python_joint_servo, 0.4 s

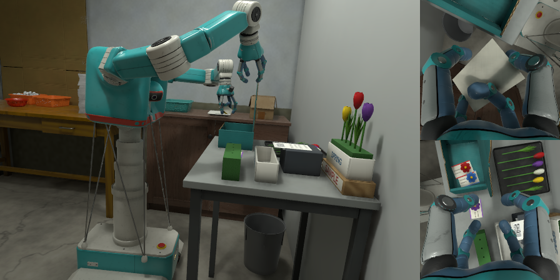R joints 76 63 -33 90 -76 91 -75, 528 -239 1071, 21 51 -84, 56 -76 -32, 44, tips 0 -29 123, 29 0 123, 0 28 123, -29 0 123. L joints 80 45 -58 109 -95 98 -37, 440 126 906, 8 -4 -100, -43 -90 0, 68, tips 0 36 125, 40 0 123, 0 -45 125, 18 0 79. Torso joints 350. Base. Camera 444 -1220 1043, -5 98 -21, 100 7 6
right.servo_j([1.324, 1.105, -0.583, 1.571, -1.328, 1.591, -1.305])
right.gripper.move(0.044)
right.move_thumb(0.000, -0.029, 0.123)
right.move_index(0.029, 0.000, 0.123)
right.move_middle(0.000, 0.028, 0.123)
right.move_ring(-0.029, 0.000, 0.123)
left.servo_j([1.394, 0.787, -1.017, 1.905, -1.650, 1.705, -0.642])
left.gripper.move(0.068)
left.move_thumb(0.000, 0.036, 0.125)
left.move_index(0.040, 0.000, 0.123)
left.move_middle(0.000, -0.045, 0.125)
left.move_ring(0.018, 0.000, 0.079)
torso.move(0.350)
base.move(0.000, 0.000, 0.000)

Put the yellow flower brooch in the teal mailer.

right.servo_j([1.279, 1.080, -0.616, 1.517, -1.357, 1.604, -1.478])
right.gripper.move(0.045)
right.move_index(0.029, 0.000, 0.124)
right.move_middle(0.000, 0.029, 0.123)
left.servo_j([1.488, 0.562, -1.045, 1.609, -1.695, 1.602, -1.162])
left.gripper.move(0.053)
left.move_thumb(0.000, 0.030, 0.124)
left.move_middle(0.000, -0.037, 0.125)
left.move_ring(0.017, 0.000, 0.079)
